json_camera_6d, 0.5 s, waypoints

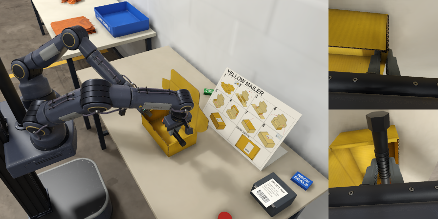R 42 95 1134, -12 57 82, -87 33 -36, 20. L -79 19 1334, 42 47 78, -53 -57 63, 9. Base. Camera 972, 0 -74 -67
{"right": {"position": [0.042, 0.095, 1.134], "rotation": [0.476, 0.755, -0.451, -0.871, 0.333, -0.362], "gripper": 0.020}, "left": {"position": [-0.079, 0.019, 1.334], "rotation": [-0.736, 0.677, -0.008, -0.530, -0.570, 0.628], "gripper": 0.009}, "base": [0.000, 0.000, 0.000]}

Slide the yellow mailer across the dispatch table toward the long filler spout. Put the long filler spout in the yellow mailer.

{"right": {"position": [0.042, 0.095, 1.134], "rotation": [0.475, 0.755, -0.451, -0.871, 0.332, -0.361], "gripper": 0.012}, "left": {"position": [-0.016, 0.077, 1.272], "rotation": [-0.751, 0.660, 0.021, -0.493, -0.583, 0.646], "gripper": 0.008}, "base": [0.000, 0.000, 0.000]}
